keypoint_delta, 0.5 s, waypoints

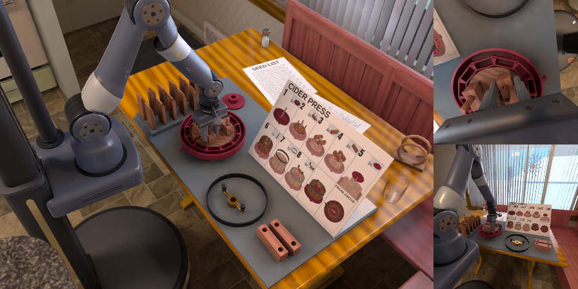R -26 1019 991, 0 100 0, -84 0 -54, 37. Base. Camera 1862, 0 73 68, 100 0 0

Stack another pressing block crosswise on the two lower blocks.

R518471463496499498504500503 B500500500
